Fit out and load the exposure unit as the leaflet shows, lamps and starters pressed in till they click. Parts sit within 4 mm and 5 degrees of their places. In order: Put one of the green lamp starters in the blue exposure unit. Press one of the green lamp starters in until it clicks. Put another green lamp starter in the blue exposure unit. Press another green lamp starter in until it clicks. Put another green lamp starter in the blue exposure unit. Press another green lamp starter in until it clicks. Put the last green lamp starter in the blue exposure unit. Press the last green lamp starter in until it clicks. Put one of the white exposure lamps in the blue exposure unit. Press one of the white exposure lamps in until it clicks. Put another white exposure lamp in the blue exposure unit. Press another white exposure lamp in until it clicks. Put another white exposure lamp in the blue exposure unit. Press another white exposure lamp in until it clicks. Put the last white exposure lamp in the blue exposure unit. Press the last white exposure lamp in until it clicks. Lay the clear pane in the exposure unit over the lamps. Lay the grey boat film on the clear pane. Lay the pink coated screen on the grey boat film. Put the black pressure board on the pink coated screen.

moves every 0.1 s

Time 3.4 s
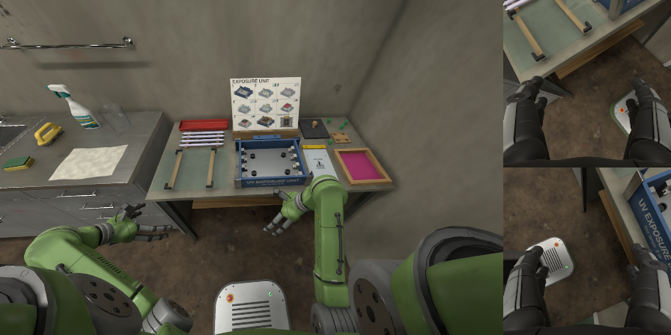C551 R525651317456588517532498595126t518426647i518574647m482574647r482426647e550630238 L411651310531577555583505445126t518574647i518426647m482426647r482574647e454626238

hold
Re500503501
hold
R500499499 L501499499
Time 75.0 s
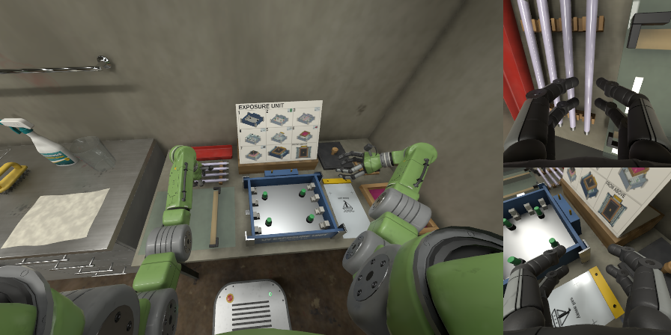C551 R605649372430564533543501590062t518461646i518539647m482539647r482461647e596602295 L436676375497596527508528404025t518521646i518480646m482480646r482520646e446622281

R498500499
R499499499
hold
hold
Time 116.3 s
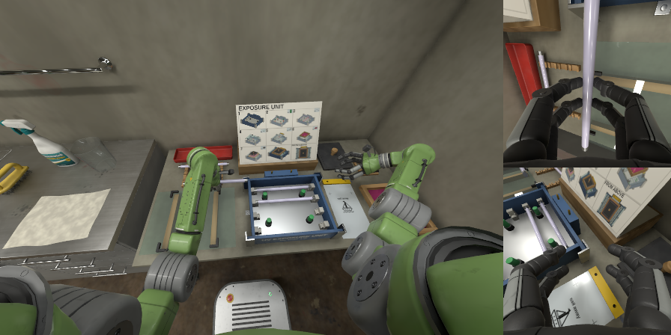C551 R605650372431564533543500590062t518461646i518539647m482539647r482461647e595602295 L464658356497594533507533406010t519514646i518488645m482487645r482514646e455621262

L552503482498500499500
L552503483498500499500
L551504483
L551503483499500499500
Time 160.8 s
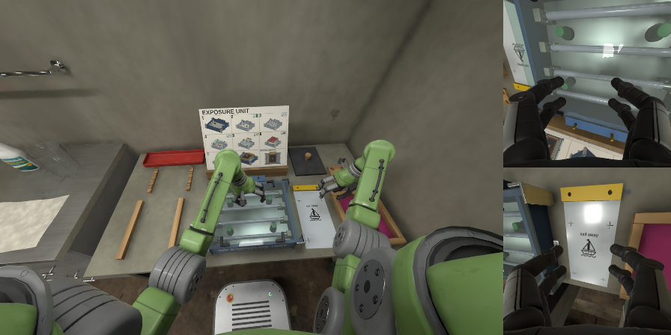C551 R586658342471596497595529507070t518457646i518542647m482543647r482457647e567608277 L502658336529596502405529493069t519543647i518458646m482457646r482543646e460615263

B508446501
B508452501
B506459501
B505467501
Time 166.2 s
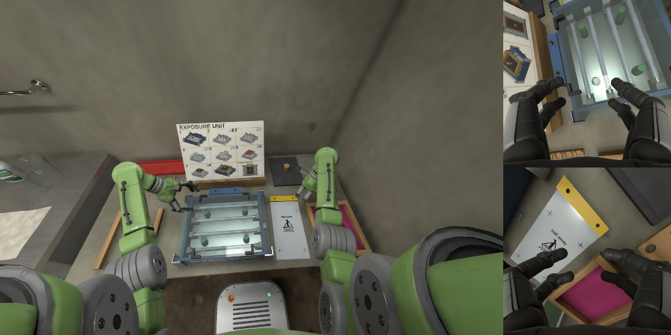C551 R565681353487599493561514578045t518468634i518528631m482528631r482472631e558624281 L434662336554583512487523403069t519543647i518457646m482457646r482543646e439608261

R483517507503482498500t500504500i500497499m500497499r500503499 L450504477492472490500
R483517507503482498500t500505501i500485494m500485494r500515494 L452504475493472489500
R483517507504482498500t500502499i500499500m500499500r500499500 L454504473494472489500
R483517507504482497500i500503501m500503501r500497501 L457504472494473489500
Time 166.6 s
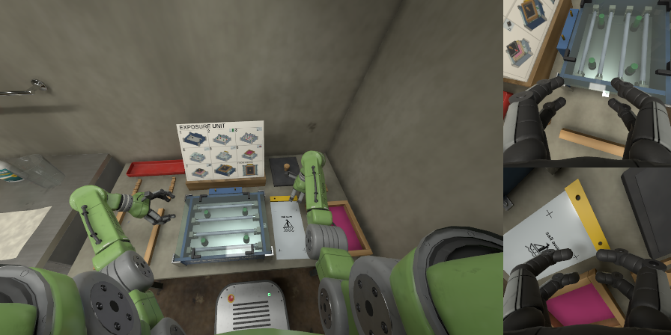C551 R558689356492600494539508592029t518474632i518519628m482519628r482481628e554628283 L414664327559576528531511405069t519543647i518457646m482457646r482543646e432607257

R484517506503482497500 L464503474495476490500
R484518506503482498500m500504501r500497501 L474502481496483493500
R484517507504483498500 L485501488498490496500
R485516507504484498500 L494500494499495498500
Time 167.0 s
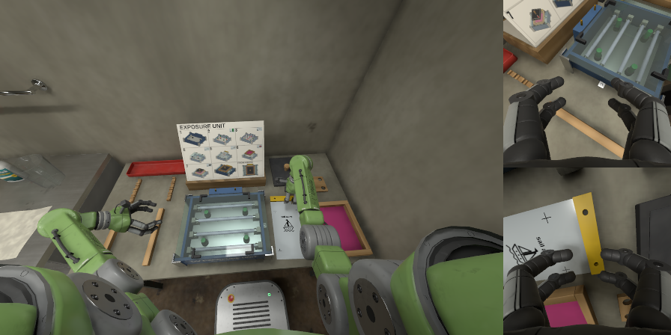C551 R551697360497600497513503599036t518474631i518526630m482526630r482475630e551630284 L402665319559571540555501417069t519543647i518457646m482457646r482543646e429607254

R487515506503485498500
R491510504502489499500
R495505501501493499500
R498502500501497500500
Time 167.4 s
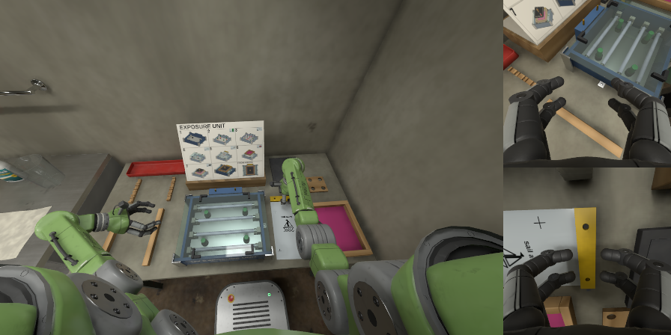C551 R546701362500600499496501600036t518474631i518526630m482526630r482474630e549631285 L401665319558571540557500418069t519543647i518457646m482457646r482543646e429607253

hold
hold
hold
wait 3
R502500499
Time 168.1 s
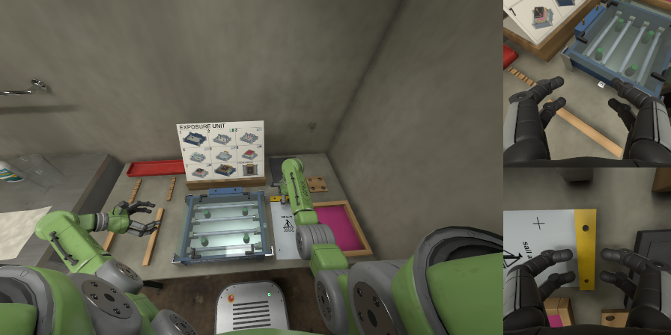C551 R546702362500600500496500600036t518474631i518526630m482526630r482474630e549632285 L401665319558571540557500418069t519543647i518457646m482457646r482543646e429607253

R502500500
hold
R501499499
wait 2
R501501499
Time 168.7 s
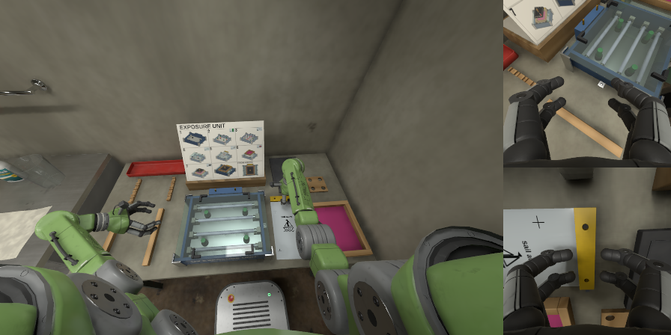C551 R547702362500600500496500600036t518474631i518526630m482526630r482474630e549632285 L401665319558571540557500418069t519543647i518457646m482457646r482543646e429607253

R501505499
R501510499
R500514498500501499500
R500513498
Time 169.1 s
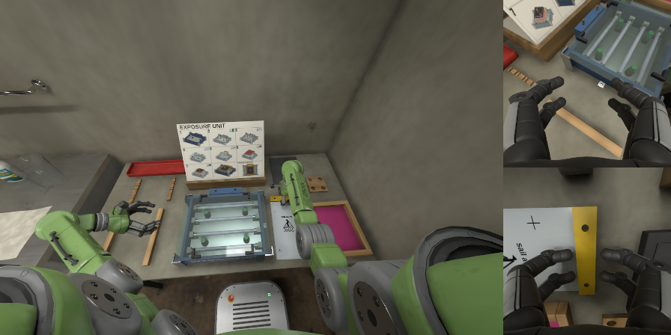C551 R547706362500600500497500600036t518474631i518526630m482526630r482474630e549632285 L401665319558571540557500418069t519543647i518457646m482457646r482543646e429607253

R500510498
R501504499
hold
R501500499
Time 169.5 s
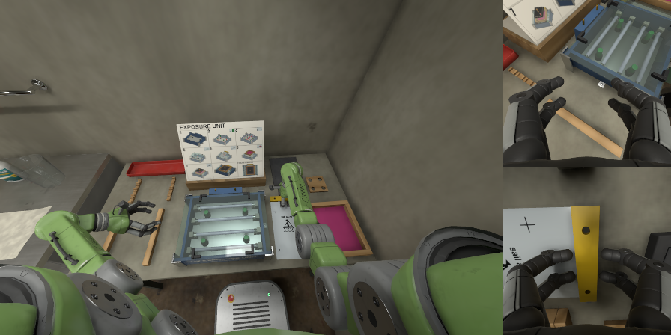C551 R547708362501600500497500600036t518474630i518526630m482526630r482474630e549633286 L401665319558571540557500418069t519543647i518457646m482457646r482543646e429607253

Rt500506500i500496500m500496500r500504500
Rt500507500i500495500m500495500r500505500
hold
Rt500499500i500495500m500495500r500505500
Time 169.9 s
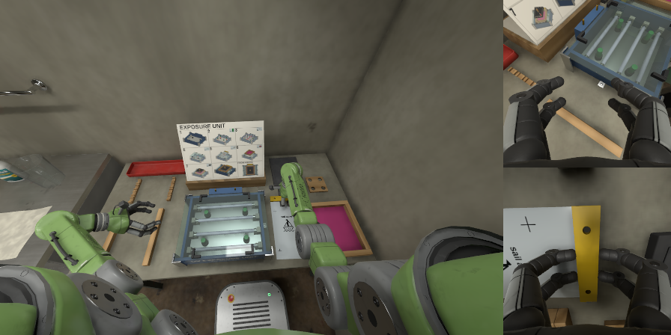C551 R547708362501600500497500600028t518479631i518523631m482522631r482478630e549633286 L401665319558571540557500418069t519543647i518457646m482457646r482543646e429607253

Rt500499499i500497499m500497499r500503499
Rt500503498i500492497m500492497r500507497
Rt500507496i500489494m500489494r500512494
hold
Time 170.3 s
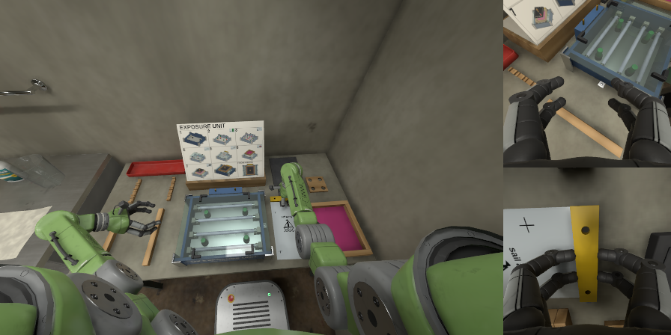C551 R547709361501600500497500600025t518479629i518520630m482520630r482479630e549633285 L401665319558571540557500418069t519543647i518457646m482457646r482543646e429607253

hold
Rt500505498
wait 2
R500497499
R500494499
R501487499
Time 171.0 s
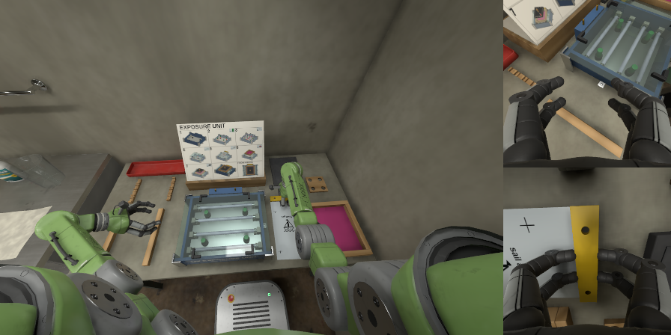C551 R547707361501600500497500600025t518479629i518520629m482520629r482480630e549632285 L401665319558571540557500418069t519543647i518457646m482457646r482543646e429607253

R501479499
R500466499
R500456499
R499449499
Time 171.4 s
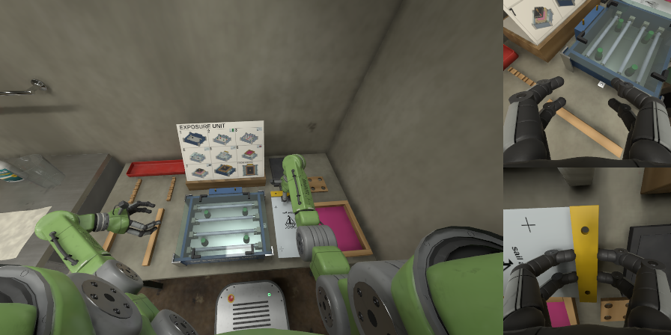C551 R546692361501600501497499600025t518479630i518520629m482520629r482479630e549630284 L401665319558571540557500418069t519543647i518457646m482457646r482543646e429607253

R498446499
R491449499
R481457497
R466473495
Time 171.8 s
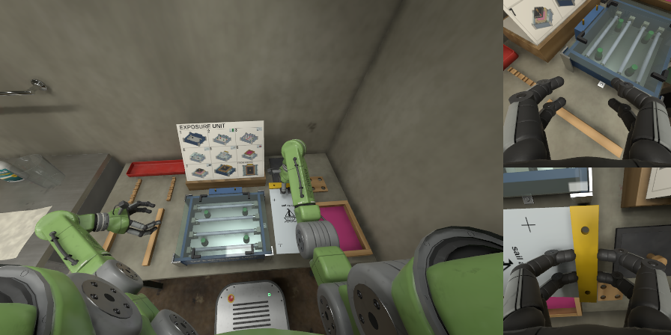C551 R541673361501600501497499600025t518479630i518520629m482520629r482479630e548624284 L401665319558571540557500418069t519543647i518457646m482457646r482543646e429607253

R453487494
R447495493499499501500e481496502
R446498493e481497503
R446499493e480496504
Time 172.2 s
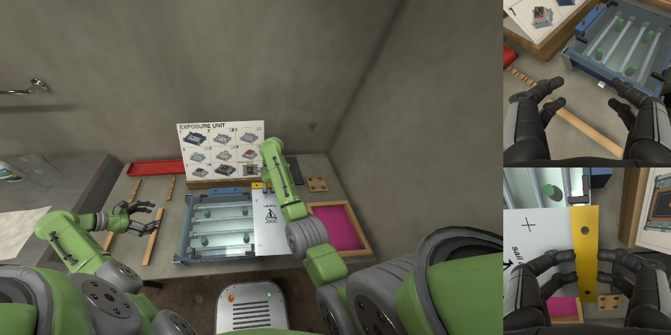C551 R518670358501600500496500600025t518479630i518520629m482520629r482479630e541621285 L401665319558571540557500418069t519543647i518457646m482457646r482543646e429606253

R446499493500499500500e478494505
R447500492e478494505
R448500492e477493506
R447502493499499501500
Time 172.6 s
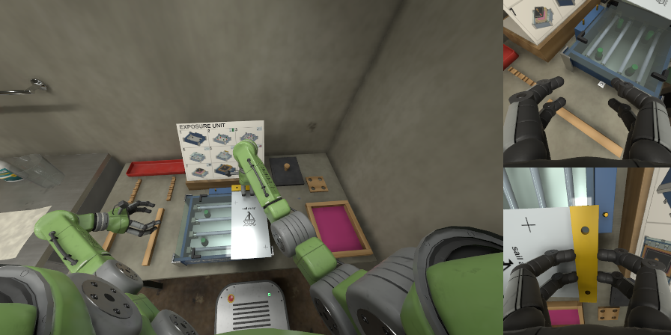C551 R495671356501600500495500600025t518479630i518520629m482520629r482479630e531618287 L401665319558571540557500418069t519543647i518457646m482457646r482543646e429606253

R448505493
R448509493500499501500t500506497i500491497m500491497r500512494
R452512493
R465513495
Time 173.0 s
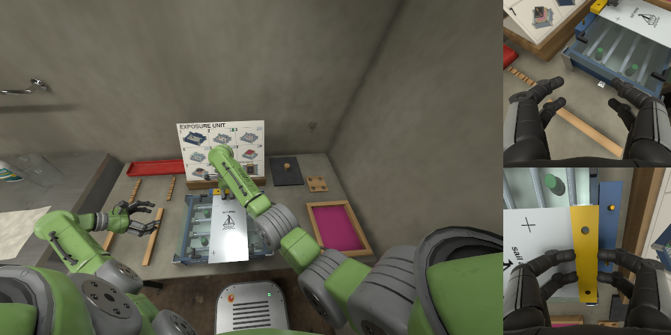C551 R474675353501600500494500600025t518479630i518520629m482520629r482479630e520615290 L401665319558571540557500418069t519543647i518457646m482457646r482543646e429606253

R479513497
R492509498
R499503499 L502499499
hold
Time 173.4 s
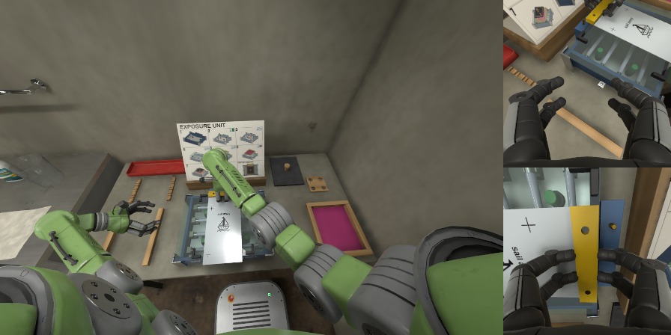C551 R470679353501600500494500600025t518479630i518520629m482520629r482479630e516614291 L401665319558571540557500418069t519543647i518457646m482457646r482543646e429606253

hold
hold
hold
R501499502
R501500506499500500500
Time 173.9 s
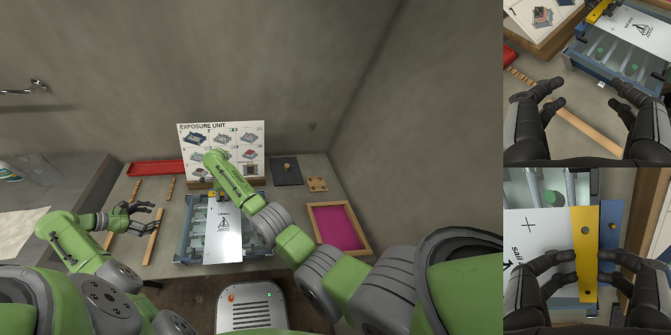C551 R470679353501600500494500600025t518479630i518520629m482520629r482479630e516614292 L401665319558571540557500418069t519543647i518457646m482457646r482543646e429606253

R501501512498500500500
R500501517498500501500
R500502518498500501500
R500503517498500500500
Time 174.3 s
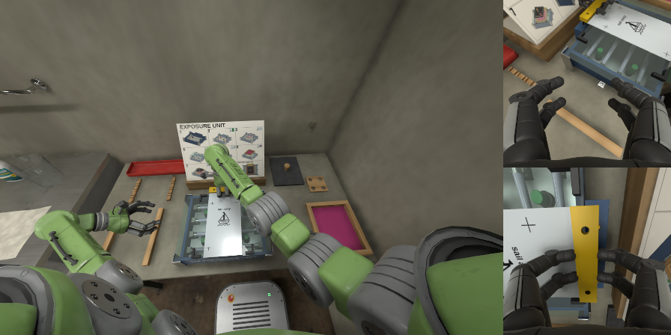C551 R469680360500600497494503600025t518479630i518520629m482520629r482479630e514610299 L401665319558571540557500418069t519543647i518457646m482457646r482543646e429606253

R500504510
R501505503
R502508499
R501508498
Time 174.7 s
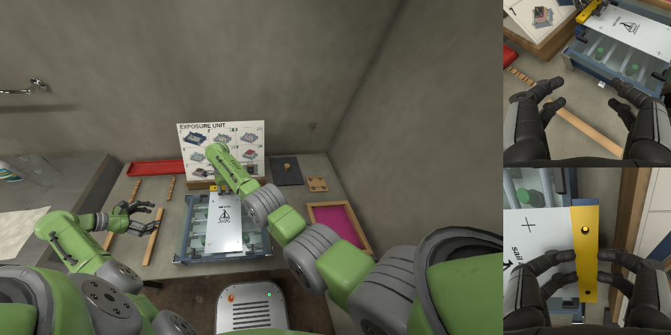C551 R469683363501600496494504600025t518479630i518520629m482520629r482479630e513607302 L401665319558571540557500418069t519543647i518457646m482457646r482543646e429606253

R501508498
R501508499
R501506499
R501503499
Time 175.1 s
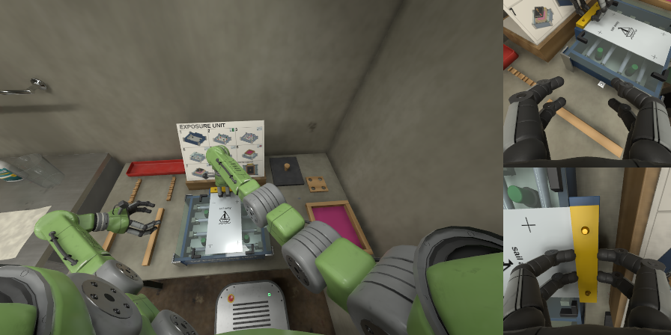C551 R469687363501600496494504600025t518479630i518520629m482520629r482479630e512608303 L401665319558571540557500418069t519543647i518457646m482457646r482543646e429606253

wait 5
Rt500505498i500493498m500493498r500509496
Rt500502499i500498499m500497499r500503498
Rt500499500i500501500m500501500r500499500
Rt500498500i500501500m500501500r500499500
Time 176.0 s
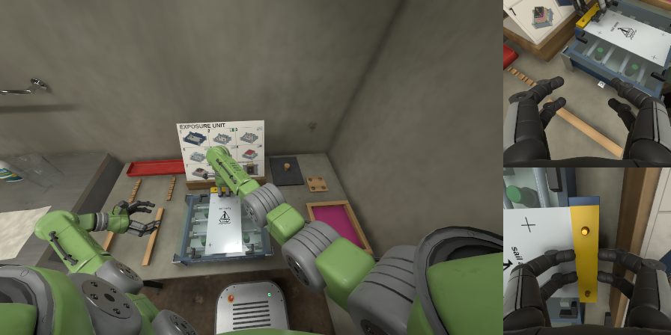C551 R469687363501600496494504600028t518478630i518521630m482521630r482478630e512608303 L401665319558571540557500418069t519543647i518457646m482457646r482543646e429606253

Rt500498500i500502500m500502500r500499500
R501499498t500498500i500502500m500502500r500498500
R501496498t500497500i500503500m500504500r500497500
R502492499m500503500r500496500
R505485498500498500500i500502500r500498500
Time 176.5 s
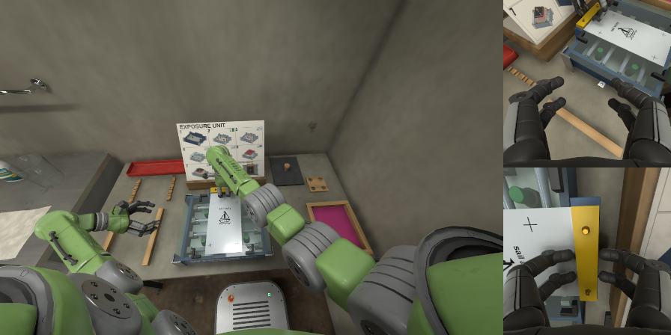C551 R469686363501600496494504600034t518474630i518524630m482525630r482475630e512607302 L401665319558571540557500418069t519543647i518457646m482457646r482543646e429606253

R510480496500496500500t500501500i500500501m500499500r500501500
R521479491500492500500t500501501m500499501e515512488
R532482486499488500500e522520483
R542489483499484500500
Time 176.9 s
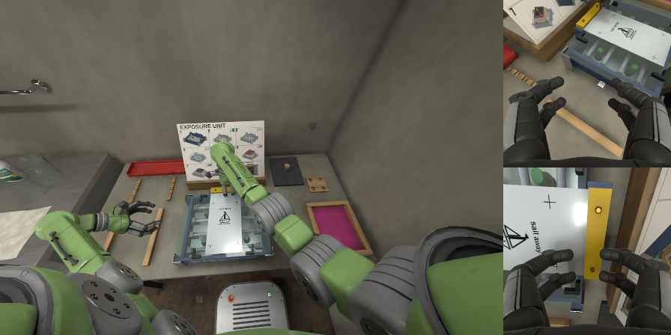C551 R477678360501600496483504598034t518475631i518524631m482525631r482476630e519613297 L402666319559570540557500418069t519543647i518457646m482457646r482543646e429607253

R546495482499482500500
R548499481499481499500
R548501481499480499500
R548502481498480499500
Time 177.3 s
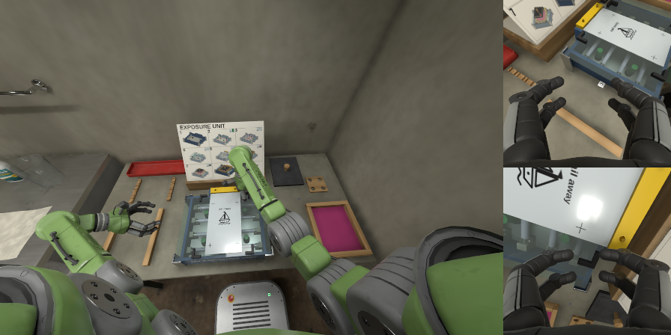C551 R496677352502600496457504590034t518475631i518524631m482525631r482476630e530622286 L401666319558571540557500418069t519543647i518457646m482457646r482543646e429607253

R547502481498481499500
R548502481499481499500
R548503481499481499500
R548504481499480499500
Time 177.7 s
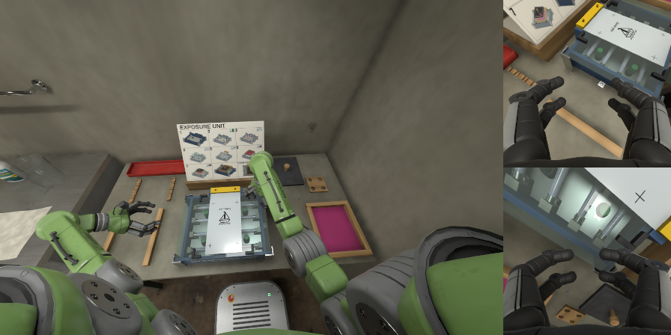C551 R516678345503600496433505574034t518475631i518524631m482525631r482476630e540628275 L401666319559570540557500418069t519543647i518457646m482457646r482543646e429607253

R548507481499480498500
R548510481499481498500
R547512481499481499500
R547512482499481499500e512516477 Le500499500
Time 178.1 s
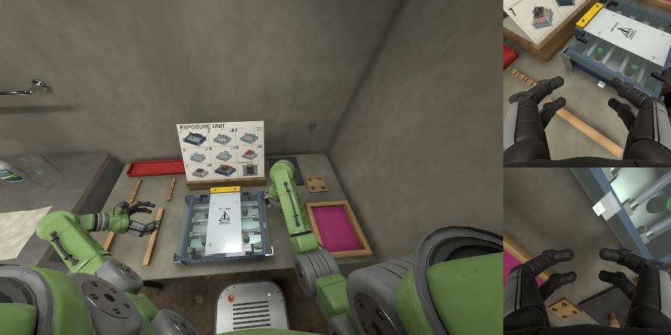C551 R536682337505600496415506552034t518475631i518524631m482525631r482476630e547633265 L401666319558571540557500418069t519543647i518457646m482457646r482543646e429607253

R547513481500481499500
R547514481500481499500
R547514482500481498500
R547515481499481498500
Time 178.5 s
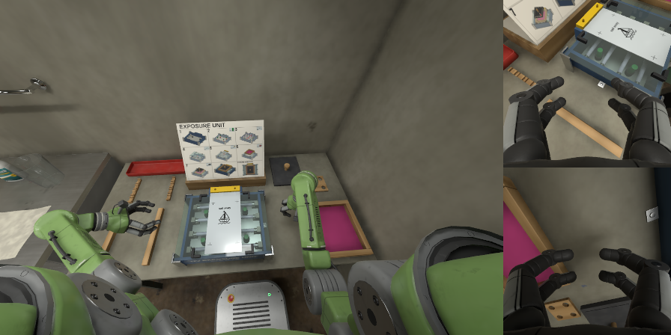C551 R555686329507600498404507527034t518475631i518524631m482525631r482476630e551638255 L401664319558571540557500418069t519543647i518457646m482457646r482543646e429605254

R546516481499481499500
R544517482500481499500
R541517484500483498500
R531514488500487498500
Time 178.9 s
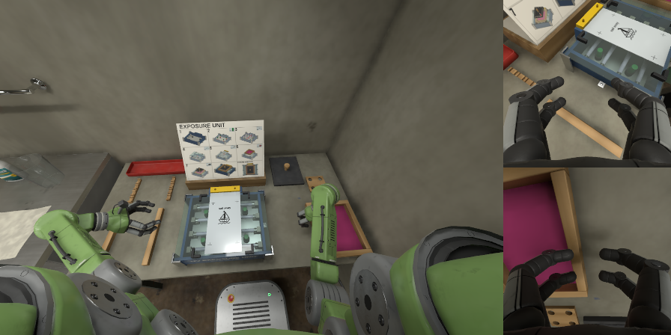C551 R574693322508600499400508500034t518475631i518524631m482525631r482476630e551641248 L401664319558571540557500418069t519543647i518457646m482457646r482543646e428605254

R520510492500492499500
R509505496
R503501498
hold
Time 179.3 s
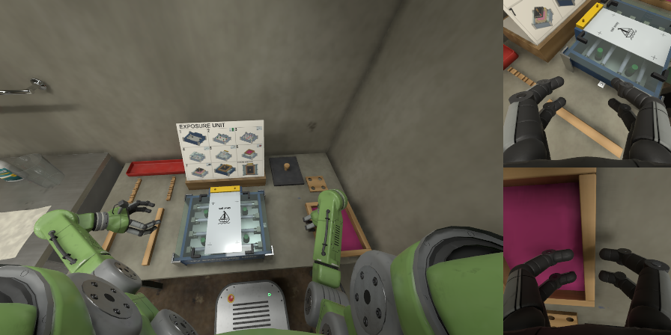C551 R579696320509600500401509493034t518475631i518524631m482525631r482476630e551642247 L401664319558571540557500418069t519543647i518457646m482457646r482543646e428605254

hold
hold
R501502499
R501505499500499500500
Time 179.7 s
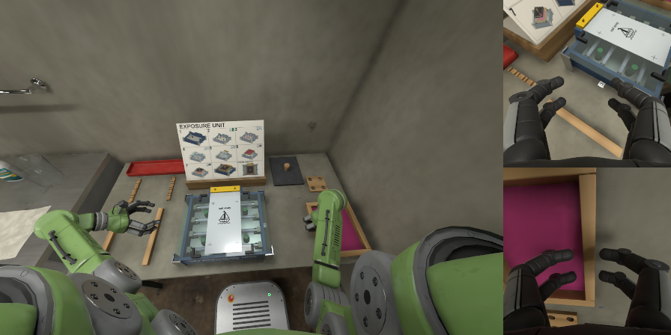C551 R579697320509600500401509493034t518475631i518524631m482525631r482476630e551642247 L401664319558571540557500418069t519543647i518457646m482457646r482543646e429605254

R500510500
R499514500501500500500
R500516499
R500516499
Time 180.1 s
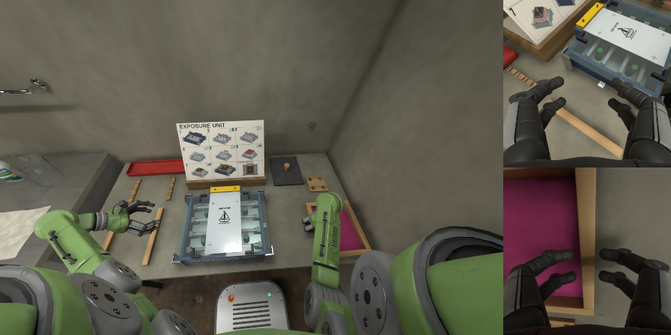C551 R579702320509600500401509492034t518475631i518524631m482525631r482476630e551643246 L401664319558571540557500418069t519543647i518457646m482457646r482543646e428605254

R500512499
R500507499
hold
hold
